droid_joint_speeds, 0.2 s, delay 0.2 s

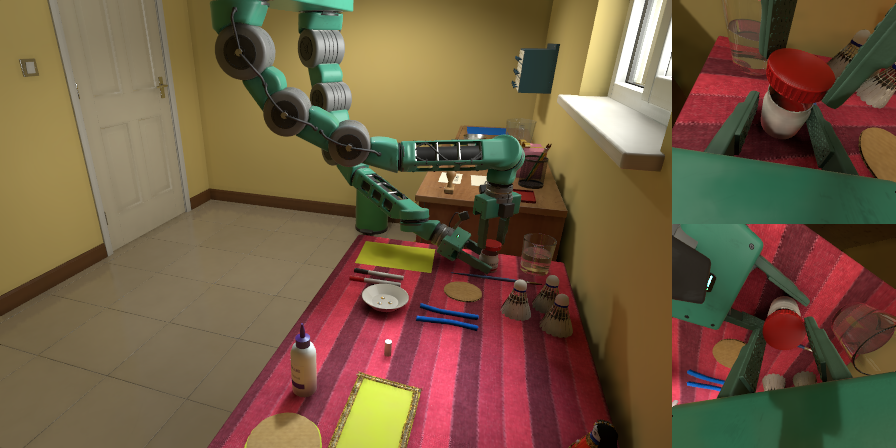R joints -16 34 16 42 143 112 -151, 593 -60 75, 0 0 -100, 75 66 0, 51. L joints -34 19 -13 68 97 25 77, 603 -62 17, 92 -19 -34, -20 -98 0, 62. Torso joints 317. Base. Camera 552 -1176 573, -31 87 -39, 94 33 0

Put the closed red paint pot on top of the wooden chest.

[0.00, -0.01, 0.00, 0.01, 0.00, 0.00, 0.00, 0.60, -0.01, 0.01, 0.00, -0.02, -0.02, 0.01, 0.02, 0.41, 0.000, 0.000, 0.000, 0.00]
